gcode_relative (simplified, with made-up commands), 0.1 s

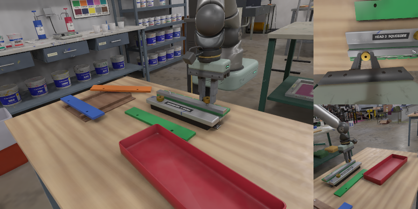R 213 -465 70, 0 0 -100, -100 -4 0, 26. Base. Camera 512 -961 341, -66 61 -44, 71 70 -9

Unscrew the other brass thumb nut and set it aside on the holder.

G91 G1 X0.0 Y0.0 Z2.9 A0.0 B0.0 C0.0 S0.4
